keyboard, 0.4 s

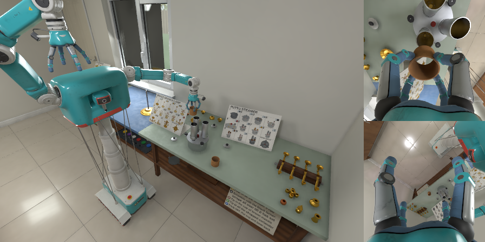R -451 183 696, 0 100 0, 62 0 79, 126, tips 0 -73 123, 72 0 123, 0 72 123, -72 0 123. L 88 645 1164, 1 100 0, 19 0 -98, 53, tips 0 33 122, 33 0 122, 0 -33 122, -33 0 122. Base. Camera 970, 0 55 84, 100 0 0

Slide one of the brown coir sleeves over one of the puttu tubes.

L> d23 f10 s18 x15
